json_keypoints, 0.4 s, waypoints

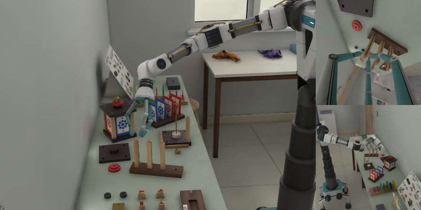R 735 50 159, 17 65 -74, -97 26 0, 25, tips 0 -31 200, 11 7 199, -11 6 200. Base. Camera 708 1389 872, -4 -92 -40, -100 5 -3
{"arm": {"points": [715.0, -27.5, 247.9, 757.2, 44.7, 158.9, 713.6, 56.2, 159.0], "thumb": [0.0, -31.3, 199.6], "index": [11.0, 6.6, 199.5], "middle": [-11.1, 6.2, 199.7]}, "base": [0.0, 0.0, 0.000]}

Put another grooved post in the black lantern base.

{"arm": {"points": [720.7, 2.3, 213.1, 762.3, 74.7, 124.0, 718.2, 85.8, 124.0], "thumb": [0.0, -30.7, 200.4], "index": [11.0, 6.3, 199.5], "middle": [-11.4, 6.4, 199.8]}, "base": [0.0, -0.1, 0.000]}
